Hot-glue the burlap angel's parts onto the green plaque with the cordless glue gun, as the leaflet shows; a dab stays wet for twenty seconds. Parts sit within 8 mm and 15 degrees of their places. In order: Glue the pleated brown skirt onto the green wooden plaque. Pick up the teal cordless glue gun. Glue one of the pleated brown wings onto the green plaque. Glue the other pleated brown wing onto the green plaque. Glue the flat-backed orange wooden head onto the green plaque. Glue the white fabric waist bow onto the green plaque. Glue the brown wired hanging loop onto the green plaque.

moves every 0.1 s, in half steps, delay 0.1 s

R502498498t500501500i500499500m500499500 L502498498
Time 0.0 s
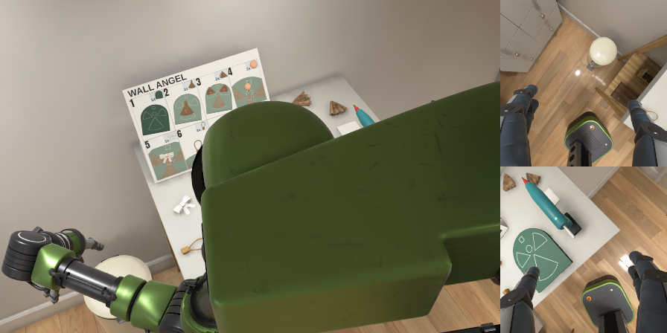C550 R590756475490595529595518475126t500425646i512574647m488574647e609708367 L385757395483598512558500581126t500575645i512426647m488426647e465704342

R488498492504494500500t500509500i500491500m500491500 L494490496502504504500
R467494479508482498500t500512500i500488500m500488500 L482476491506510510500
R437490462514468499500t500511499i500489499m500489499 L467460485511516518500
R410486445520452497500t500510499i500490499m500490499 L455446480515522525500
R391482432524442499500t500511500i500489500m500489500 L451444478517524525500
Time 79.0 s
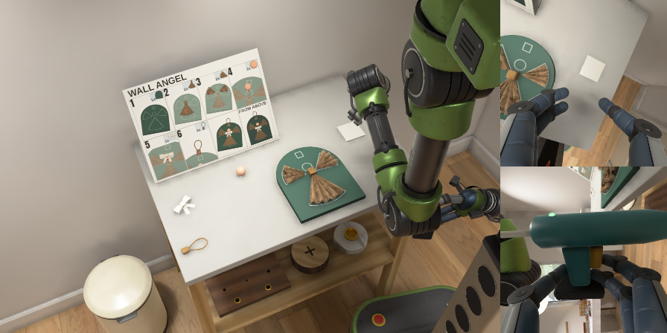C550 R597778440403508479506599510035t500471646i512531647m488515647e704729424 L568764520492596526574489566043t500531645i512470646m488470646e573733411

R500440498e500442500 L502440498e500442500
R500440498e500442500 L500440498e500442500
R500442498e500442500 L500442498e500442500
R500442498e500442500 L500444498e500442500
R500446498e498444502 L500446498e500442500
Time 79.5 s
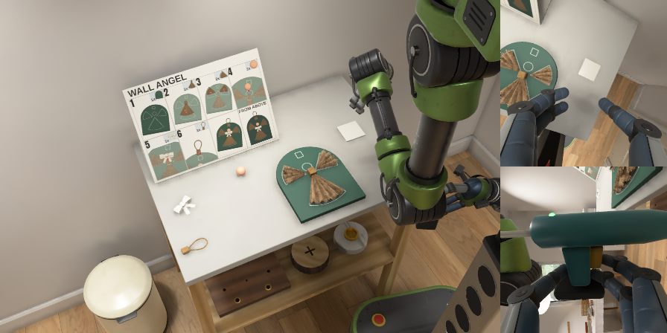C550 R597766440403508479506599510035t500471646i512531647m488515647e704718424 L568753520492596526574489566043t500531645i512470646m488470646e573722411

R500452498e492446504 L500454498e500442498
R500466498e490458504 L500466498e500454498
hold
hold
hold
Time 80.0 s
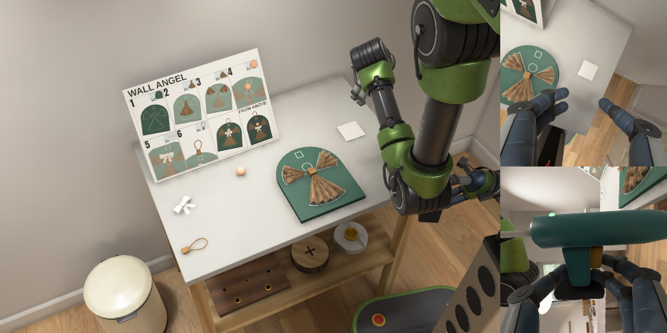C550 R597759440403508479506599510035t500471646i512531647m488515647e703709425 L568746520492596526574489566043t500531645i512470646m488470646e573712411

hold
B500501500
B500507502
B500516504
B500526506
B500534508
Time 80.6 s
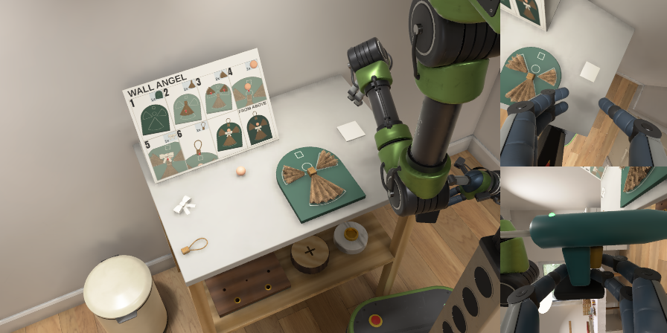C550 R592759438403507478505599510035t500471646i512531647m488515647e697708425 L562745518491596525574489567043t500531645i512470646m488470646e568712409

B500543511
B500550512
B500556514
B499561515
B499565516
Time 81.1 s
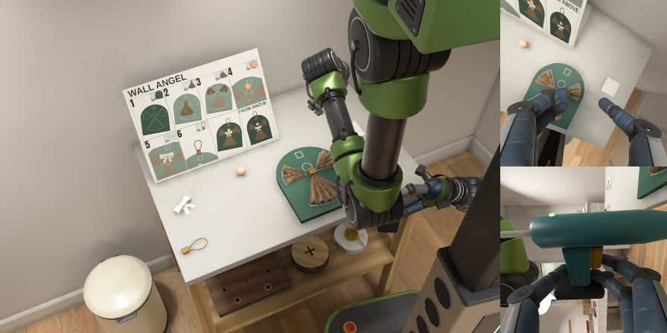C550 R567759432404508474505599510035t500471646i512531647m488515647e677708423 L534746511491596525571489570043t500531645i512470646m488470646e548712403

B499568516
B499569517
B499568517
B499566516
B500564516
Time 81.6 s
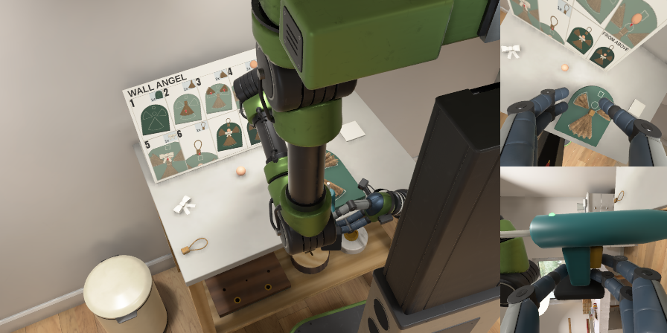C550 R531759421406508468505599510035t500471646i512531647m488515647e642708419 L493746498490596525567488574043t500531645i512470646m488470646e514712391

B500560515
B500554513
B499547511
B500540510
B500532508
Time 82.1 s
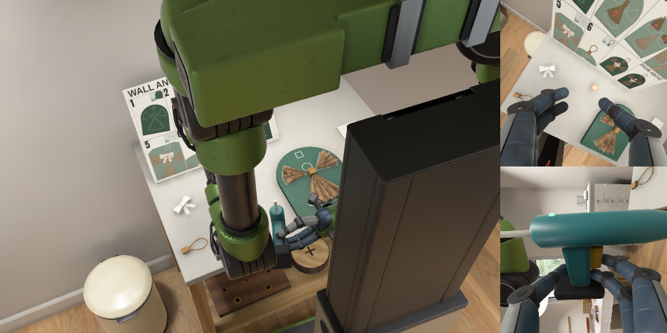C550 R502759411407508463505599511035t500471646i512531647m488515647e612708414 L461746485489596524563488577043t500531645i512470646m488470646e486712379

B500523506
B500513503
hold
hold
hold
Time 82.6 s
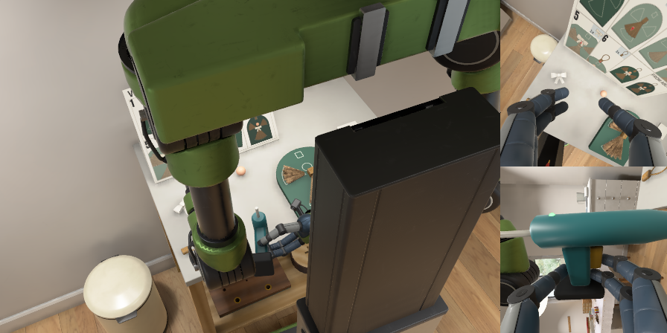C550 R494759407408508462504599511035t500471646i512531647m488515647e601708411 L451746481488596524562488578043t500531645i512470646m488470646e476712375

hold
hold
hold
R501502524502508498500 L508518506502510502500
R508504556504516494500 L521540517506520504500
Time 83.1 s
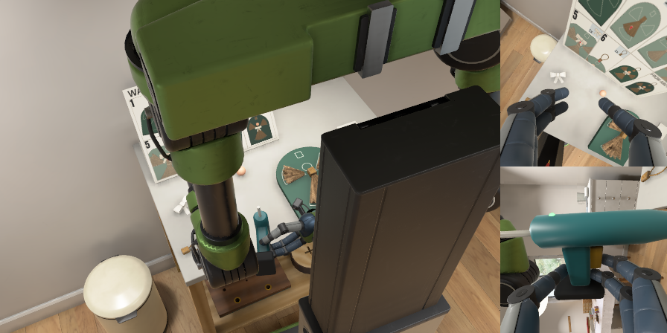C550 R495759408408508462504599511035t500471646i512531647m488515647e602708412 L452746482488596524562489578043t500531645i512470646m488470646e476712375

R518508597508528492500 L539570529510534508500
R527510625514538493500 L553592538512542510500
R533514643522544495500 L560608544512550510500
R534516651530546497500 L564618548512554510500
R536518657538544497500 L564622550512556510500
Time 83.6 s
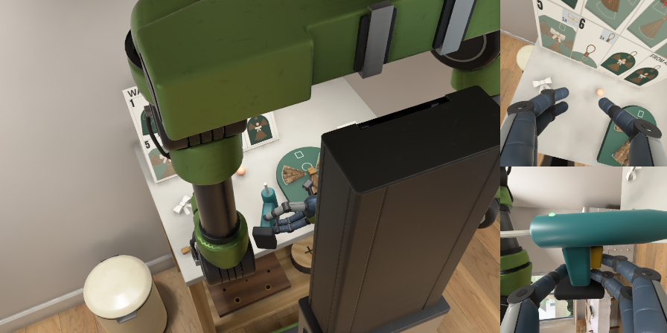C550 R498761429402514483511598517035t500471646i512531647m488515647e599708402 L460761488489594532580489559043t500531645i512470646m488470646e475712376

R538518660540540498500 L564624550510558512500
R542520662536532493500 L562618548509558514500
R546520660526522489500 L558610542507556514500
R548522656513514484500 L549594532506544512500
R548524646501508480500 L535574521504532508500
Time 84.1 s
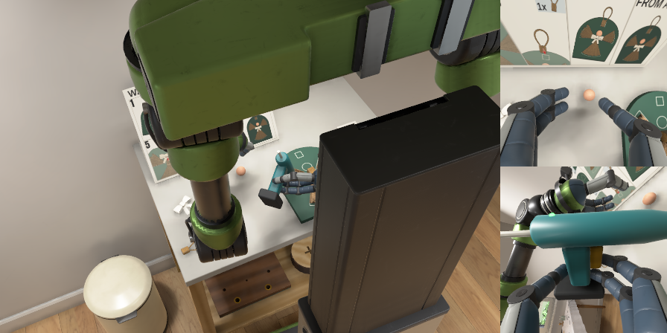C550 R506765460402518509520591535035t500471646i512531647m488515647e584710402 L472784498495591541597494525043t500531645i512470646m488470646e473712388

R541526620489504482500 L522546509
R533526589485502483500
R520520553486500487500
R511510526 L500500498500502500500
hold
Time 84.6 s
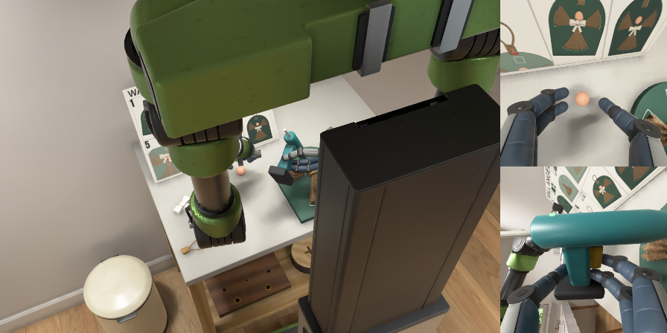C550 R513771481405530509531591529035t500471646i512531647m488515647e578712418 L476792501497591542599497514043t500531645i512470646m488470646e472711394

hold
L500500498
hold
R500500498 L500502498
R500510498 L500516498492500502500
R502520498 L500530500484500501500
R502526500 L502540502480500501500
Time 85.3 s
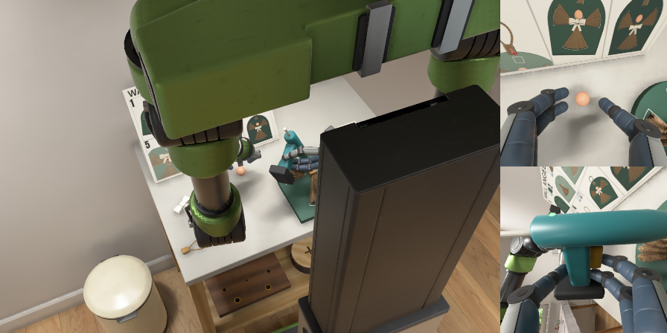C550 R513771482405530509532591528035t500471646i512531647m488515647e578712418 L476793500497591541599497514043t500531645i512470646m488470646e472711395

R504522502502500502500 L502544504478500501500
R502516500 L502542502480500501500
L502534500482500501500
L502522498
hold
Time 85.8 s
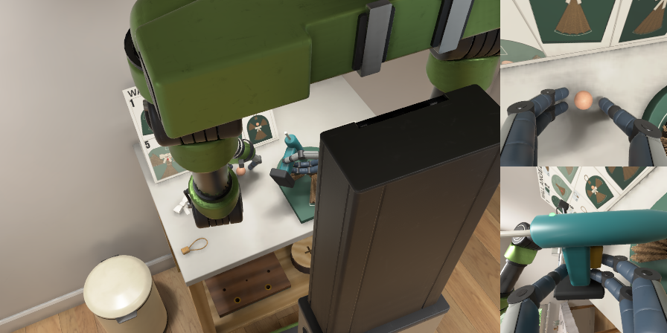C550 R513776482405529509531591529035t500471646i512531647m488515647e577712423 L476801501496596529599500514043t500531645i512470646m488470646e471709406

hold
hold
hold
hold
Lt500495500i500505500m500505500
hold
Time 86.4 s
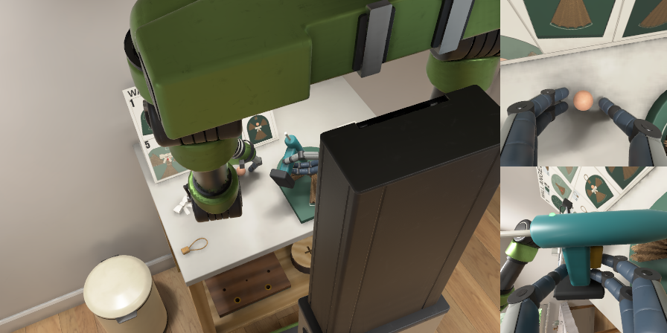C550 R513776482405529509531591529035t500471646i512531647m488515647e577712423 L476803501496596526599501514043t500531645i512470646m488470646e470708408

Lt500495500i500505500m500505500
Lt500495500i500505500m500505500
Lt500495500i500505500m500505500
Lt500495500i500505500m500505500
Lt500495500i500505500m500505500
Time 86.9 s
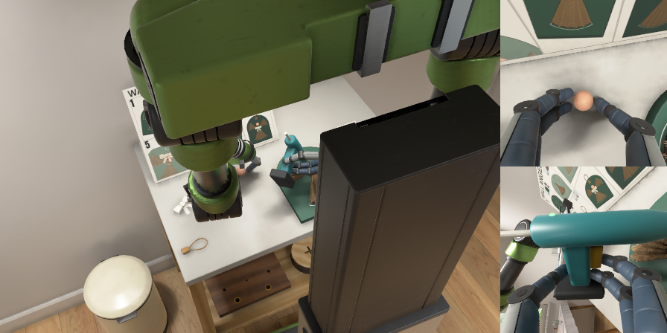C550 R513776482405529509531591529035t500471646i512531647m488515647e577712423 L476803501496596526599501514028t500523645i512478646m488478646e470708408

Lt500495500i500505500m500505500
Lt500501500i500499500m500505500
Lt500497499i500502499m500501499
Lt500493497i500505498m500503498
Lt500491497i500506498m500504498
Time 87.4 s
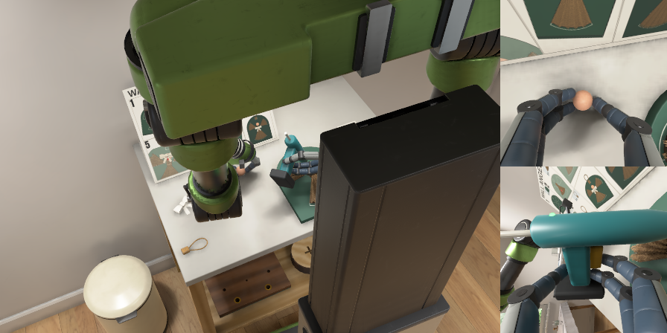C550 R513776482405529509531591529035t500471646i512531647m488515647e577712423 L476803501496596526599501514023t500521646i512480647m488482647e470708408

Lt500494498i500505499m500503499
hold
Lm500504499
Li500506498
hold
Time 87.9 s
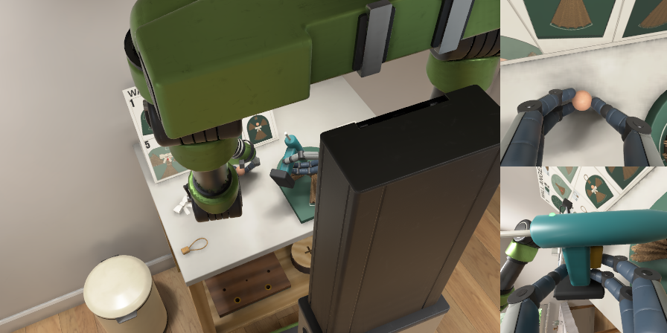C550 R513776482405529509531591529035t500471646i512531647m488515647e577712423 L476803501496596526599501514021t500519645i512480647m488482646e470708408

hold
Rt500516495i500486497m500484493
Rt500527490i500478494m500476489
Rt500531487i500474492m500472486
Rm500471485
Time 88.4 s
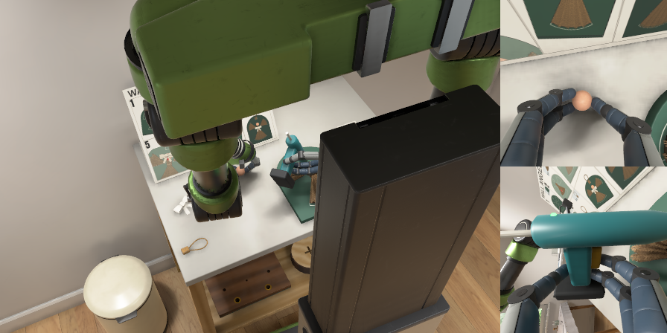C550 R513776482405529509531591529031t500473645i512528646m488515647e577712423 L476803501496596526599501514020t500519645i512481647m488482646e470708408

Ri500479493m500470484
Ri500481493
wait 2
Rt500524492i500486496m500476489
Rt500518495i500490497m500480491
Rt500515496i500492498m500482492
R502494498t500513497i500492498m500484493
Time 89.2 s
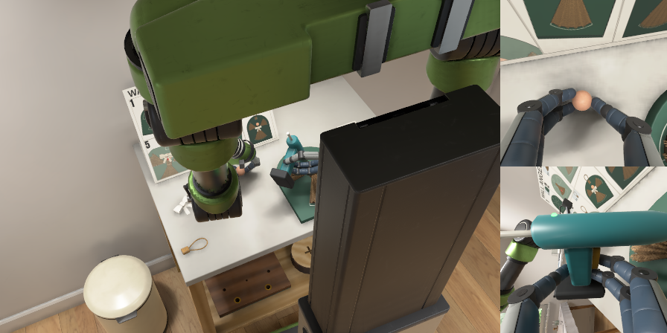C550 R513776482405529509531591529031t500473645i512527646m488516647e577712423 L476803501496596526599501514020t500519645i512481647m488482646e470708408

R506476502502502500500t500511498i500492498m500485494
R518456511506504500500t500510498i500492498m500486495
R551442534512512498500t500510498i500492498m500487495
R586440559514522497500t500509498m500486495 L500494498
R615448576510532496500i500492498 L500474498
